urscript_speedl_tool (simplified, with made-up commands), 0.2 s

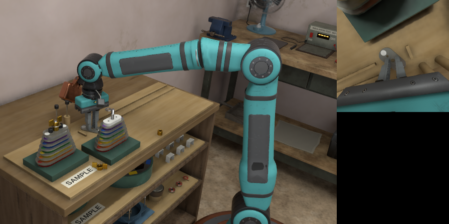R -200 745 1252, 0 100 0, -75 0 -66, 15. Camera 772, 5 47 88, 99 -10 0

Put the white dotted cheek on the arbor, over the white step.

speedl(in_tool([-0.028, 0.000, 0.000, 0.00, 0.00, 0.00]), a=5)
rq_move(220)
